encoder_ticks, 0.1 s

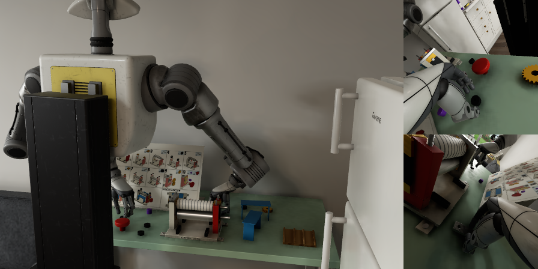R joints 31 29 -38 73 79 -74 -79, 578 -187 10, 0 0 -100, -21 98 0, 5, tips 17 36 123, 19 65 124, 7 49 68, -11 46 60. L joints 17 48 -54 114 74 -60 -61, 379 166 32, -1 -3 -100, 31 95 -3, 39, tips 14 -23 134, 25 -79 135, 7 -79 135, -11 -44 72. Torso joints 924. Base. Camera -945 -721 707, 91 37 -21, 38 -93 1
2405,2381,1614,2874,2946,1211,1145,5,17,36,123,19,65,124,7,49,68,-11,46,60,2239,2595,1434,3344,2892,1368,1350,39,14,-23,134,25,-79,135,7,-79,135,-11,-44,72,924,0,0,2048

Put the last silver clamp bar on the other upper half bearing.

2406,2380,1614,2870,2946,1212,1142,7,17,34,123,19,67,124,7,48,68,-11,45,61,2239,2595,1434,3343,2892,1368,1350,40,14,-23,134,25,-79,135,7,-79,135,-11,-44,72,924,0,0,2048
